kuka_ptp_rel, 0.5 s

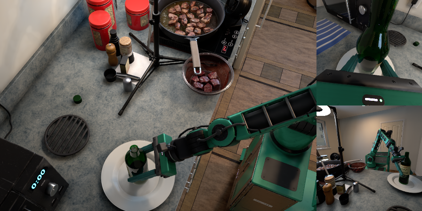R joints -88 20 -50 114 0 2 -161, 786 406 1008, 69 38 -62, 48 -88 0, 71. Camera 567 679 1992, 20 -47 -86, -92 -39 0

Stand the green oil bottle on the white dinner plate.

PTP_REL {A1 0.28, A2 0.13, A3 0.15, A4 -0.05, A5 -0.30, A6 -0.04, A7 0.27}
GRIP(111.2)
